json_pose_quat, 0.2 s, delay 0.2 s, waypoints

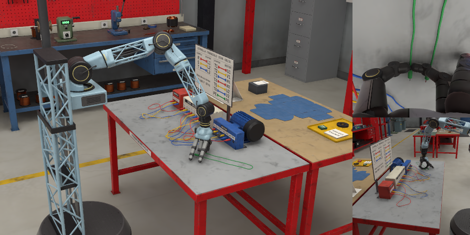R 673 -371 3, -2 -3 -100, -85 -53 3, 0, tips 0 -15 157, 30 119 162, 0 9 160, -30 120 161. Camera -655 -2411 1222, 45 81 -38, 87 -49 0
{"arm": {"position": [0.673, -0.371, 0.003], "rotation": [0.017, 0.874, -0.485, -0.003], "gripper": 0.000, "thumb": [0.000, -0.015, 0.157], "index": [0.030, 0.119, 0.162], "middle": [0.000, 0.009, 0.160], "ring": [-0.030, 0.120, 0.161]}}

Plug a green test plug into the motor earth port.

{"arm": {"position": [0.673, -0.371, 0.036], "rotation": [0.018, 0.874, -0.485, -0.004], "thumb": [0.000, -0.012, 0.156], "index": [0.030, 0.115, 0.165], "middle": [0.000, 0.004, 0.157], "ring": [-0.030, 0.112, 0.167]}}
